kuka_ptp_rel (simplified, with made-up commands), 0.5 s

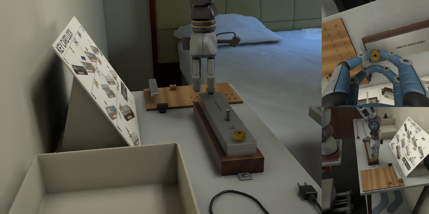R joints 24 16 129 0 35 -101, 675 -162 881, 0 0 -100, 22 97 0, 16, tips 18 -16 145, 18 16 145, -18 5 141, -18 -4 141. Torso joints 341. Camera 855 799 1205, -6 -93 -36, -99 9 -5

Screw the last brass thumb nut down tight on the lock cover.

PTP_REL {A1 2.29, A2 -0.75, A3 1.12, A4 -0.10, A5 -0.36, A6 59.73}
GRIP(1.0)
SET_thumb({thumb_x -0.2, thumb_y -3.3, thumb_z 3.9})
SET_index({index_x 0.0, index_y 4.1, index_z 6.0})
SET_middle({middle_x 0.0, middle_y 4.0, middle_z 4.9})
SET_ring({ring_x 0.0, ring_y -3.4, ring_z 4.9})
